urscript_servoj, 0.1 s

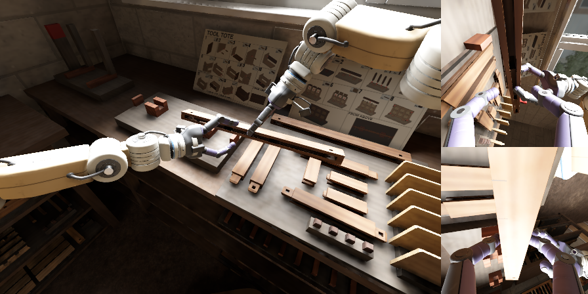R joints 108 19 -111 49 -69 49 -11, 519 -167 152, -4 52 -85, -77 53 36, 38, tips 0 -27 145, 0 27 145. L joints 78 20 -98 88 3 0 -95, 497 -99 157, 33 -92 -18, 21 -11 97, 52, tips 0 35 146, 0 -33 146. Torso joints 449. Base. Head -8 44. Camera 109 -11 501, 70 -10 -70, -14 -99 0
servoj([1.8878, 0.3245, -1.9332, 0.8613, -1.2117, 0.8604, -0.1973]) # right
rq_move(178) # right
set_thumb([0.000, -0.027, 0.145]) # right
set_index([0.000, 0.027, 0.145]) # right
servoj([1.3542, 0.3554, -1.7172, 1.5441, 0.0554, 0.0015, -1.6494]) # left
rq_move(150) # left
set_thumb([0.000, 0.035, 0.146]) # left
set_index([0.000, -0.033, 0.146]) # left
set_torso([0.449])
set_base([0.000, 0.000, 0.0000])
set_head([-0.1376, 0.7747])

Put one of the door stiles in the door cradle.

servoj([1.8834, 0.3209, -1.9238, 0.8559, -1.2090, 0.8612, -0.1889]) # right
rq_move(209) # right
set_thumb([0.000, 0.006, 0.130]) # right
set_index([0.000, -0.019, 0.121]) # right
servoj([1.3524, 0.3530, -1.7180, 1.5433, 0.0568, 0.0002, -1.6512]) # left
rq_move(148) # left
set_index([0.000, -0.034, 0.147]) # left
set_base([0.000, 0.000, 0.0001])
